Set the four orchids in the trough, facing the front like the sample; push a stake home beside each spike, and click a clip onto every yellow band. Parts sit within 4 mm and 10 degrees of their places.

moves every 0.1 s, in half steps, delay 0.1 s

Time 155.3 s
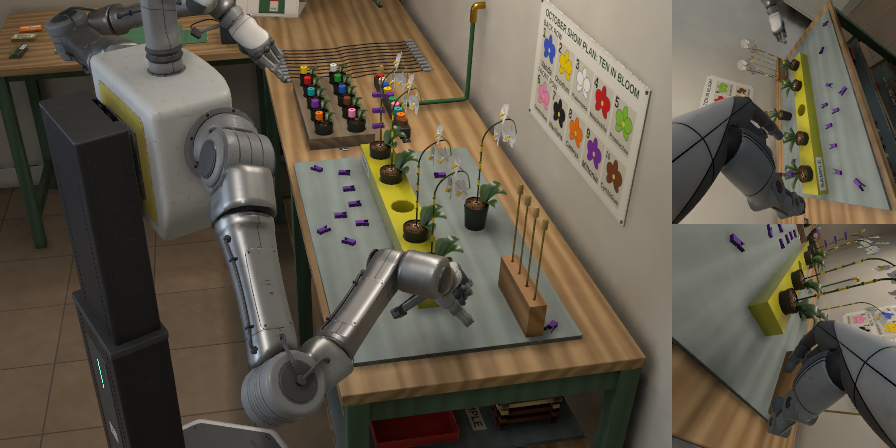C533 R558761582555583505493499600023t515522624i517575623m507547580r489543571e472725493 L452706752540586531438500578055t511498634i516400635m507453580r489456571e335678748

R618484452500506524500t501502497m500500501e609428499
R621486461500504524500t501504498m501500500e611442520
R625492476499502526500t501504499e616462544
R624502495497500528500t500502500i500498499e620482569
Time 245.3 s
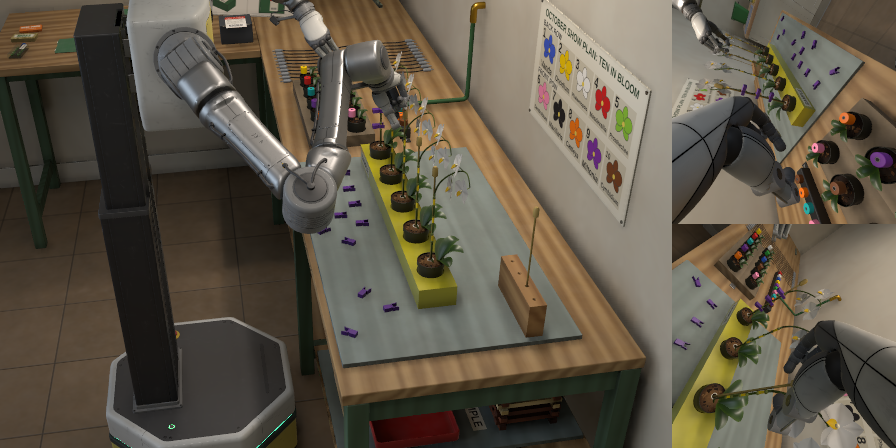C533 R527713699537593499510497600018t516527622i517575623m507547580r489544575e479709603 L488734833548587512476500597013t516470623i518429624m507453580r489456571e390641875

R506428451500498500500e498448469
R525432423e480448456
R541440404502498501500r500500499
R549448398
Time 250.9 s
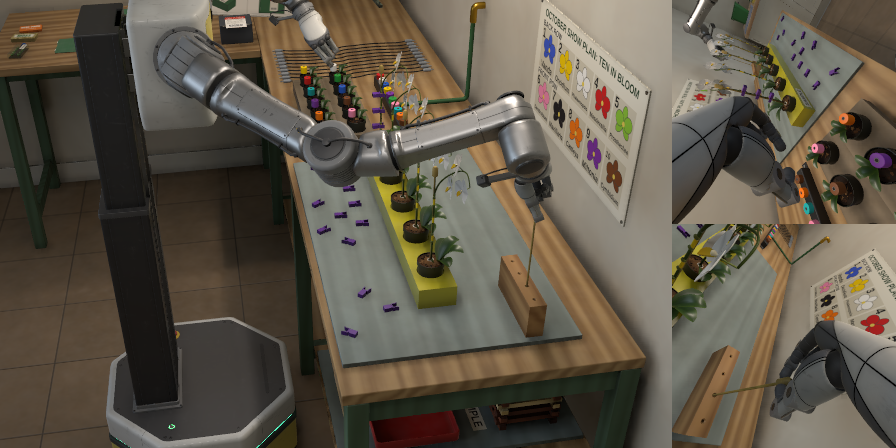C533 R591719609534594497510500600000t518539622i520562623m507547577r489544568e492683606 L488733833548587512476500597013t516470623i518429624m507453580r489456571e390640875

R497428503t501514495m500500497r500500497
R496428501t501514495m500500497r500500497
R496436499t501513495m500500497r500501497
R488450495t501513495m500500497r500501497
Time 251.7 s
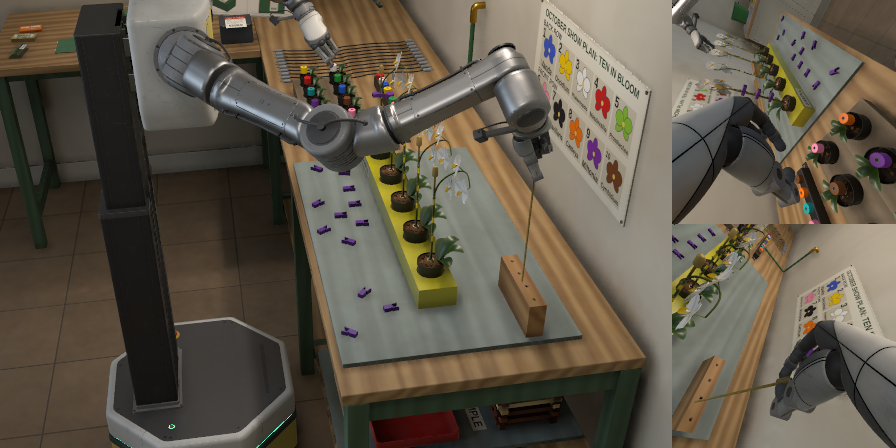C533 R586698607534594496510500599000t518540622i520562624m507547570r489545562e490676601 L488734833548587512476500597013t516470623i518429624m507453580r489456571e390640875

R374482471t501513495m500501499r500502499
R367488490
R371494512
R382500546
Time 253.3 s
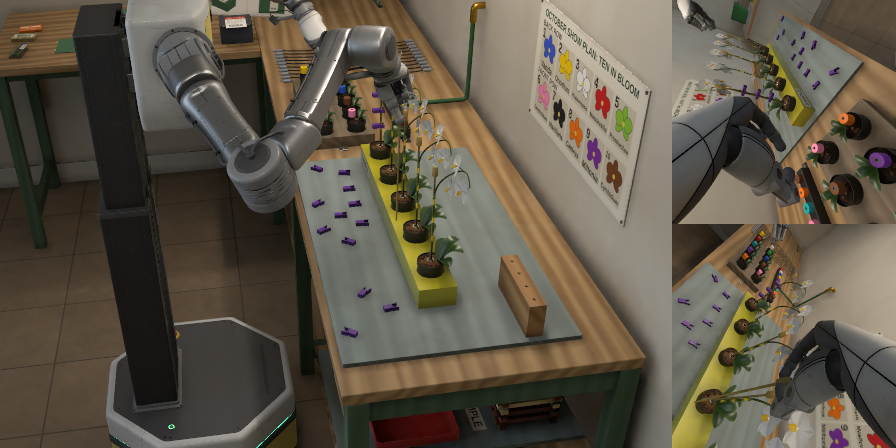C533 R527697669533594495511502599000t518540622i520562624m507548568r489547560e463683582 L488733833548587512476500597013t516470623i518429624m507453580r489456571e390641875

R485500637e609538589
R486502636e606536602
R488502634e601526614
R488502636e593526622
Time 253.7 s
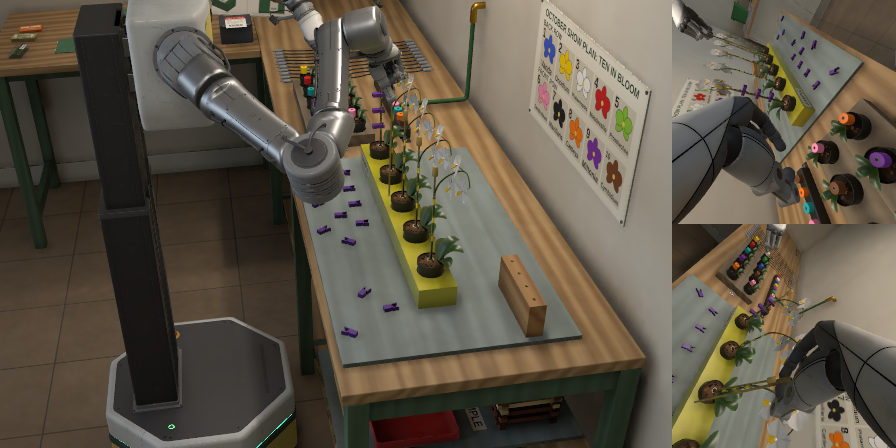C533 R524698700533594495510501599000t518540622i520562624m507548568r489547560e490690606 L488733833548587512476500597013t516470623i518429624m507453580r489456571e390640875

R492502633
R495504621
R497506606
R502508578
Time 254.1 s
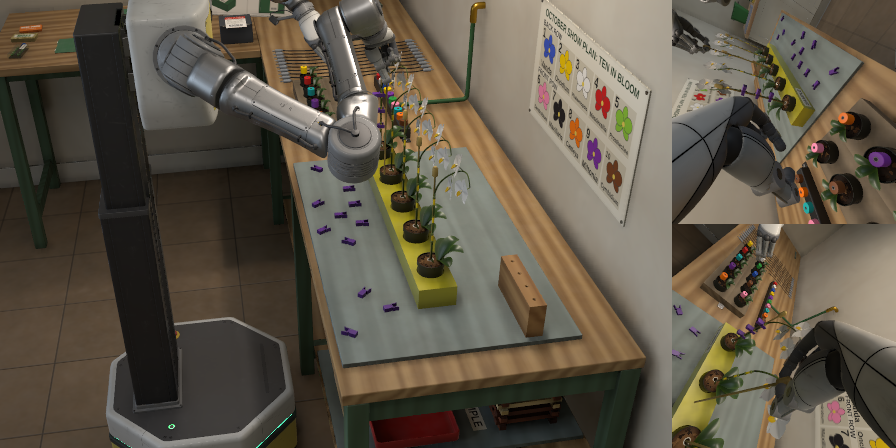C533 R524699724533594495510501599000t518540622i520562624m507548568r489547560e502692625 L488734833548587512476500597013t516470623i518429624m507453580r489456571e390640875

R507508548
R506506521
hold
R498498499
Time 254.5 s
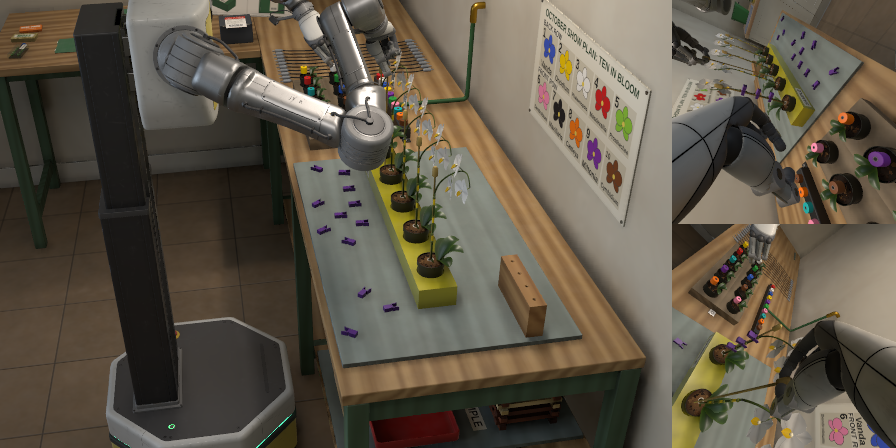C533 R525701736533594495510501599000t518540622i520562624m507548568r489547560e507693636 L488734833548587512476500597013t516470623i518429624m507453580r489456571e390640875

hold
hold
hold
R499498496
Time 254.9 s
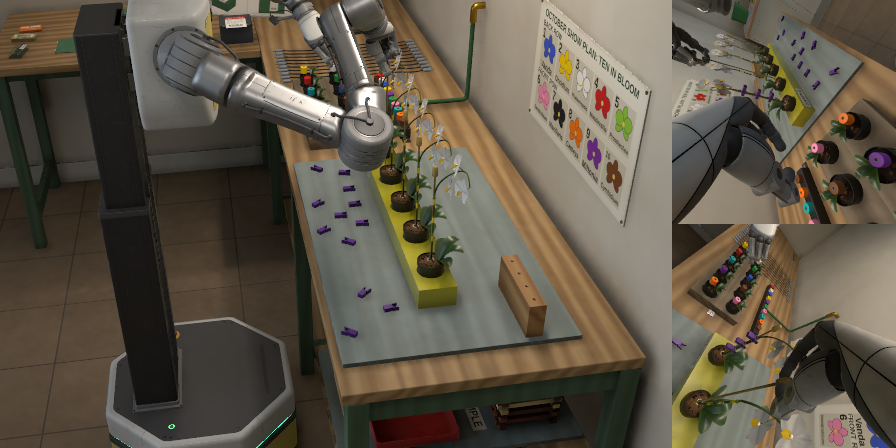C533 R525701736534594496510501599000t518540622i520562624m507548568r489547560e507694636 L488734833549587512476500597013t516470623i518429624m507453580r489456571e390640875

R500498494
hold
hold
hold
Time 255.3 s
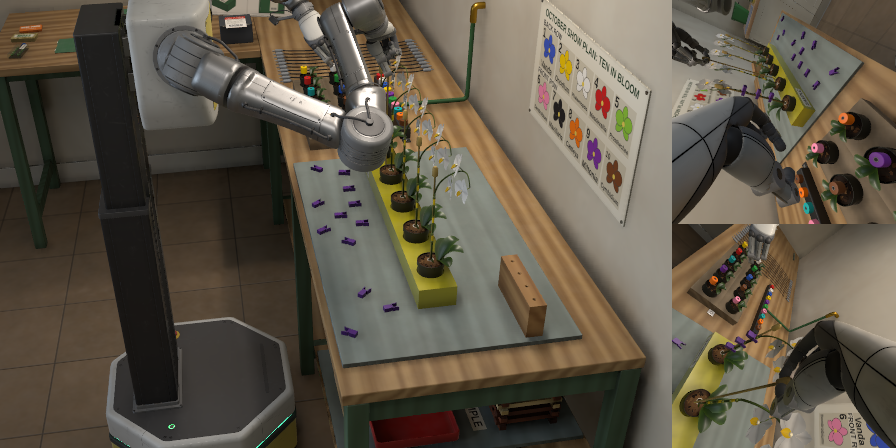C533 R525701736534594496510501599000t518540622i520562624m507548568r489547560e507693636 L488733833549587512476500597013t516470623i518429624m507453580r489456571e390640875

R506506492506500498500
R513514488510500497500
R511518487510500497500
R506518490
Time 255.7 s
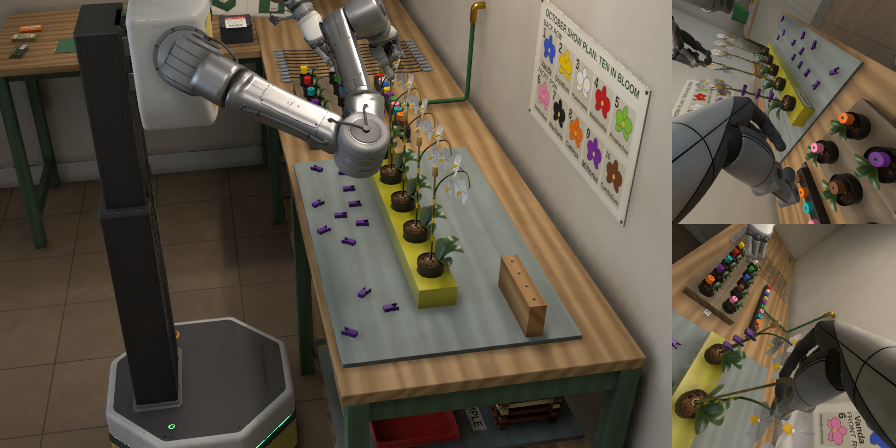C533 R527703735535594500510496599000t518540622i520562624m507548568r489547560e505696633 L488734833549587512476500597013t516470623i518429624m507453580r489456571e390640875

R501518496
R499516498
hold
R498502499502500499500
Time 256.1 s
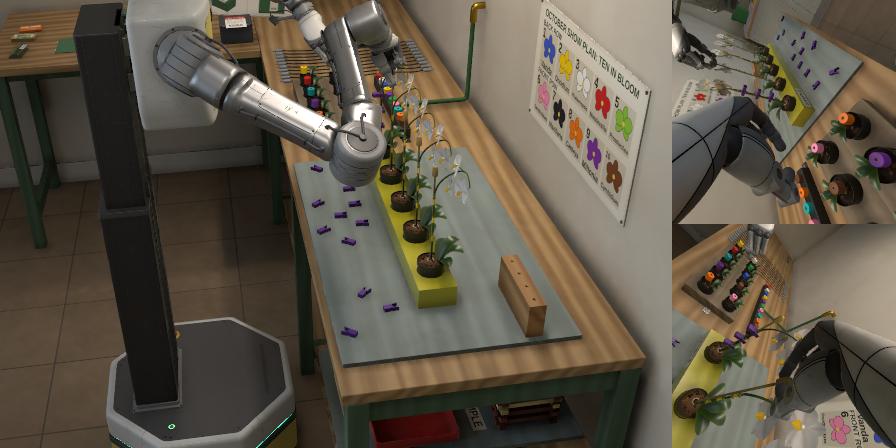C533 R528707735535594501510495599000t518540622i520562624m507548568r489547560e503700632 L488734833549587512476500597013t516470623i518429624m507453580r489456571e390640875

hold
hold
R499512496
R499526496
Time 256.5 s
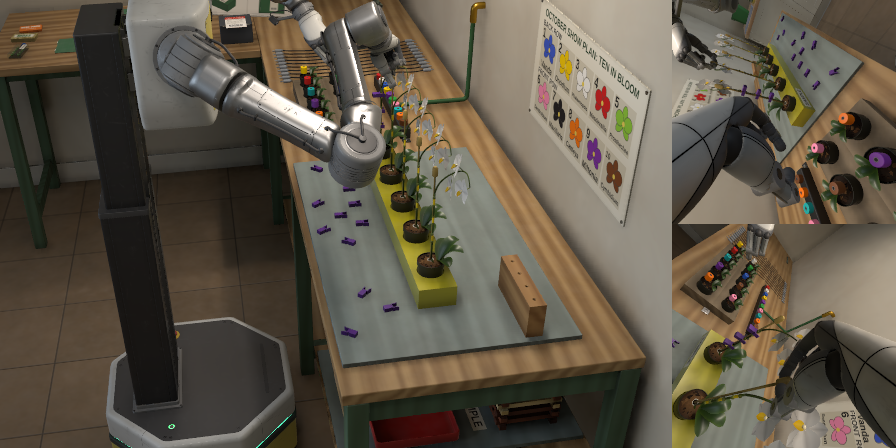C533 R528708735535594502510494599000t518540622i520562624m507548568r489547560e502701631 L488733833549587512476500597013t516470623i518429624m507453580r489456571e390640875

R499532496
R498530499
R498518499
R497506497
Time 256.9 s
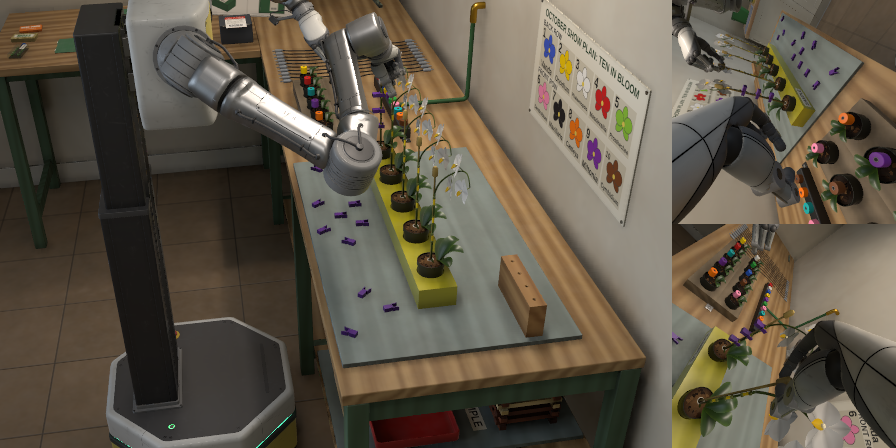C533 R528713735535594502510494599000t518540622i520562624m507548568r489547560e500704630 L488733833549587512476500597013t516470623i518429624m507453580r489456571e390640875

hold
hold
Rt502510497i501490495
Rt501503499i500496498
Rt500499500i501500500
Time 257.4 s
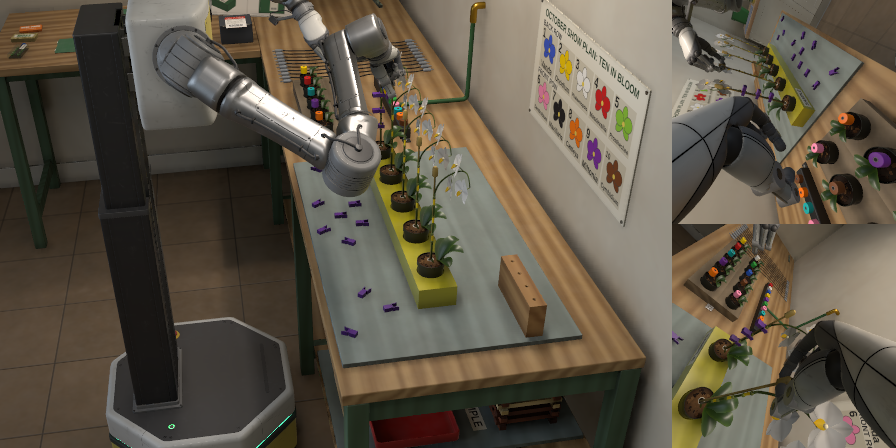C533 R528713735535594502510494599000t518540622i520562624m507548568r489547560e500705630 L488734833549587512476500597013t516470623i518429624m507453580r489456571e390640875

Ri501501500
Ri500501500
Rt500499500
R498496499t499496500i499504500m500499504r500498504
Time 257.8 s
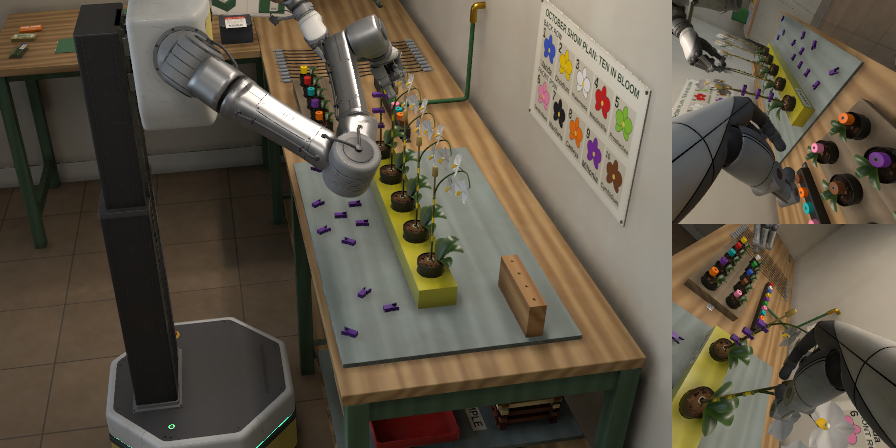C533 R528714734535594502510494599001t518539622i520563624m507548568r489547560e500705630 L488734833548587512476500597013t516470623i518429624m507453580r489456571e390640875

Rt499492500i499508500m500498507r500497507
Rt498489500i498510500m500498508r500497507
Ri498508500m500500507r500499506
Rm500501505r500500504
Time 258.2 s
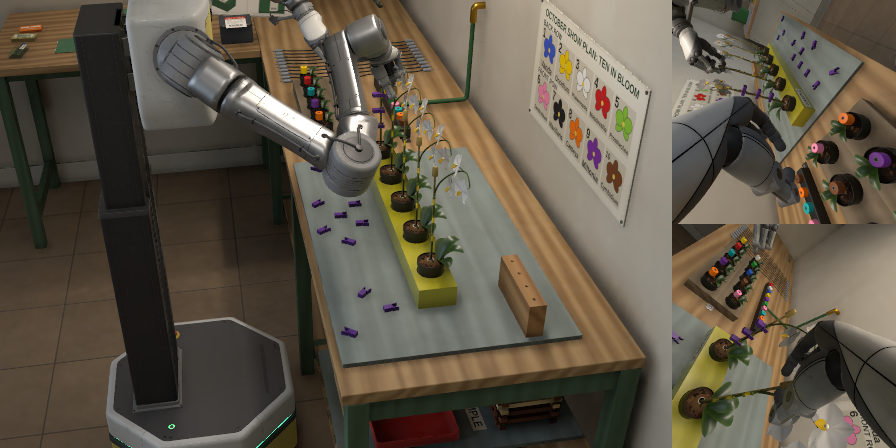C533 R528714735535594502510494599011t517531622i519571624m507546575r489544566e500705630 L488733833549587512476500597013t516470623i518429624m507453580r489456571e390640875

Rr500500503
R497498497
R490496492496500501500m500500501
R484496486494500502500r500500501
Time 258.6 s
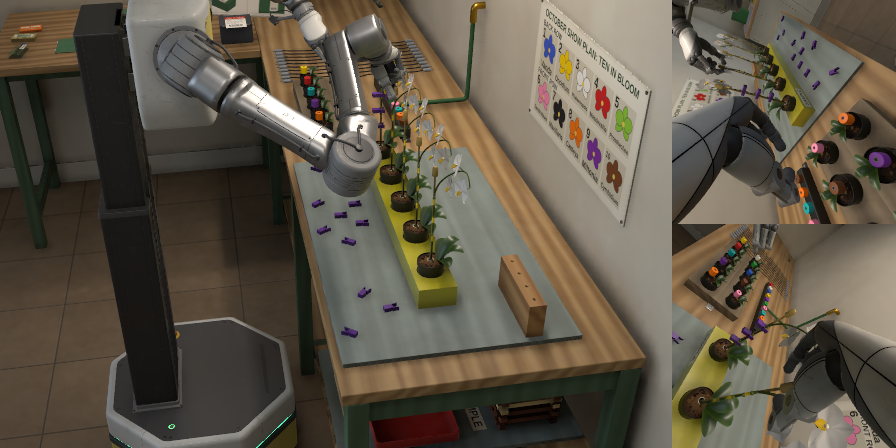C533 R528714735535594502510494599018t516526622i517575624m507547579r489544571e500705630 L488733833549587512476500597013t516470623i518429624m507453580r489456571e390640875

R479496483492500502500
R481496484492500502500
R487496489
hold
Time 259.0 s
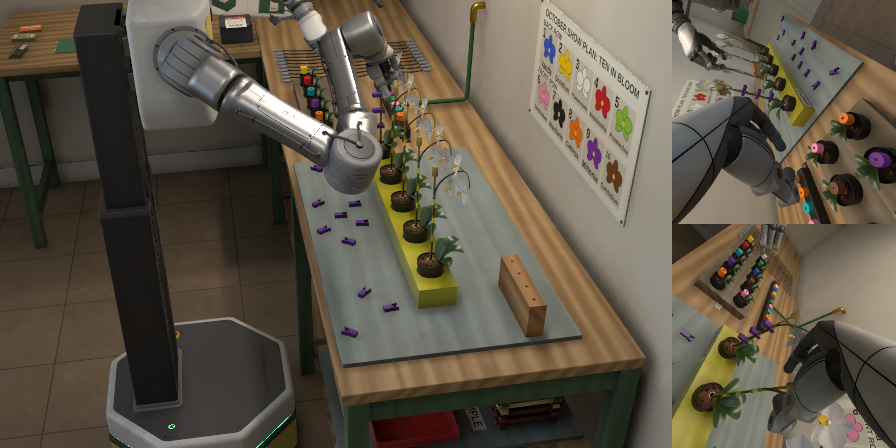C533 R524713732534594497510499599018t516526622i517575624m507547580r489544571e501702629 L488733833549587512476500597013t516470623i518429624m507453580r489456571e390640875

hold
hold
R500512492
R501526487500502500500
R499532490
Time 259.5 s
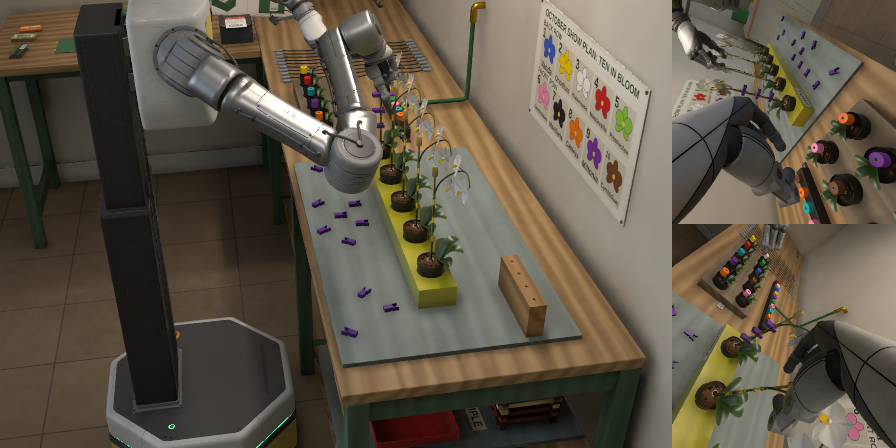C533 R524714731534594496510500600018t516526622i517575624m507547580r489544571e500703629 L488734833549587512476500597013t516470623i518429624m507453580r489456571e390640875

R497530497
R496528501
R496530501
hold
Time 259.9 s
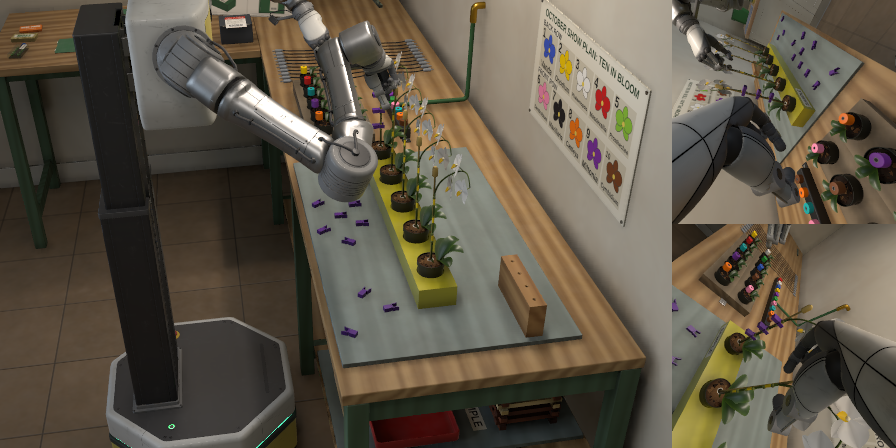C533 R524719731535594497511499599018t516526622i517575624m507547580r489544570e498706628 L488733833549587512476500597013t516470623i518429624m507453580r489456571e390640875

R503528495
hold
R502528493495500505500r499499503
hold
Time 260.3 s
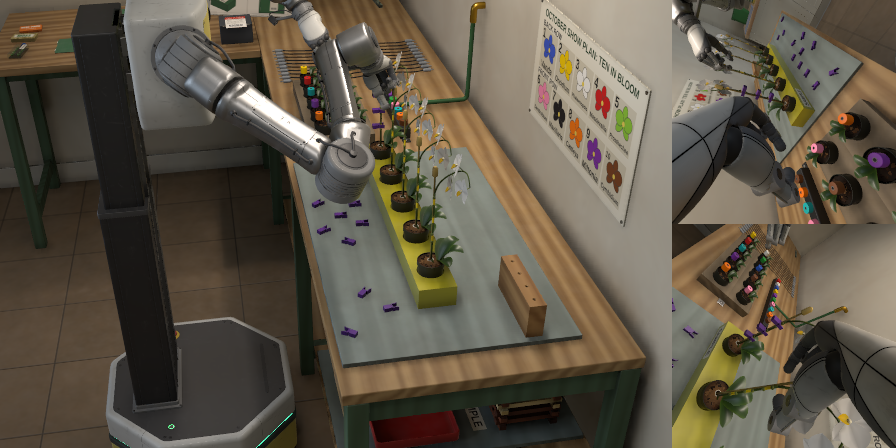C533 R523719731536593498511498599018t516526622i517575624m507547580r490544569e497707628 L487733833549587512476500597013t516470623i518429624m507453580r489456571e390641875

R500526494t500501501i500499500
R501512496497502503500t500502500i500497499r500500502
R499496498498502501500t500506499i501493498m500500497r500501499
R492478500t500501500i500499500m500500501r500500502e511492510
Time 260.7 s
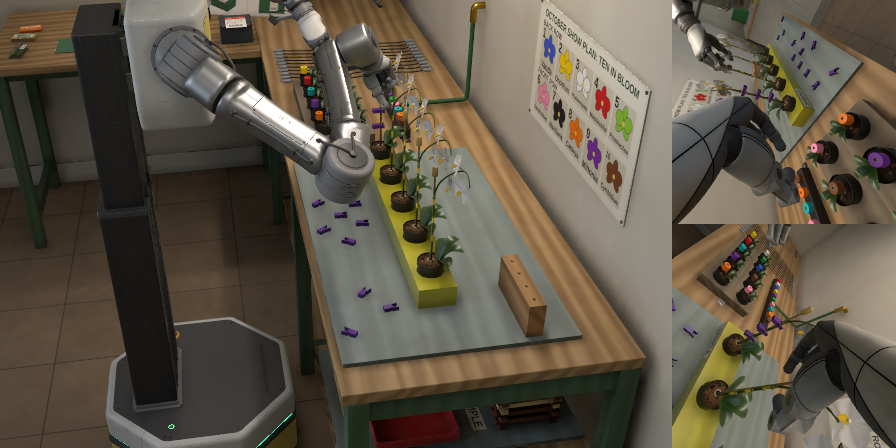C533 R523719731537593498511498599017t516527622i517574624m507547580r489543570e497707628 L488734833549587512476500597013t516470623i518429624m507453580r489456571e390641875

R483460498501500502500i500502501m500500501
R475452492502502506500r500500502
R475460482501506510500t500498500
R473488462500510515500
